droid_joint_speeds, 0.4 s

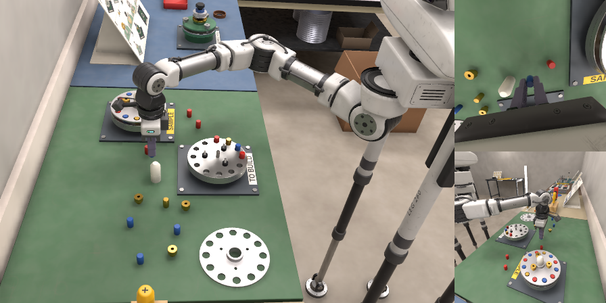R joints 47 96 -87 85 95 -94 37, 814 -40 921, 1 0 -100, 4 -100 0, 14. Torso joints 598. Base. Camera 743 895 1729, -11 -75 -65, -99 7 8

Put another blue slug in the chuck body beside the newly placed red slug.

[0.54, 0.09, 0.17, 0.76, 0.18, -0.06, 0.24, 1.00, 0.001, 0.000, 0.000, 0.000]
